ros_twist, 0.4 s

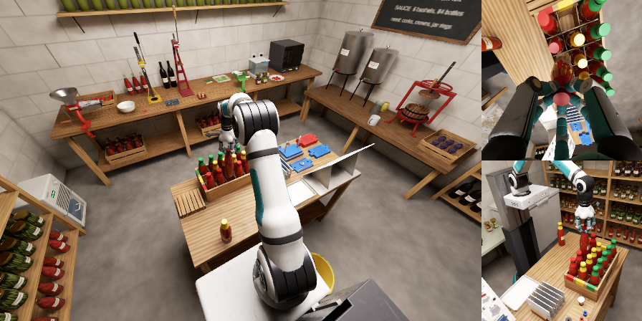R 682 -135 351, -1 1 -100, 30 -95 -2, 21, tips 0 -20 146, 19 -5 147, 10 15 145, -10 15 146, -18 -5 146. Base. Camera 16 147 1010, 61 -33 -72, -47 -88 0

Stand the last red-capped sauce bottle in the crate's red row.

twist: {linear: {x: -0.001, y: 0.000, z: -0.162}, angular: {x: 0.00, y: 0.00, z: 0.00}}
gripper: {position: 0.007}
thumb: {thumb_x: 0.000, thumb_y: 0.000, thumb_z: 0.000}
index: {index_x: -0.003, index_y: -0.002, index_z: -0.001}
middle: {middle_x: 0.003, middle_y: 0.002, middle_z: 0.002}
ring: {ring_x: -0.001, ring_y: 0.001, ring_z: 0.003}
little: {little_x: 0.000, little_y: -0.003, little_z: 0.000}
cmd_vel: {linear: {x: 0.000, y: 0.000}, angular: {z: 0.000}}
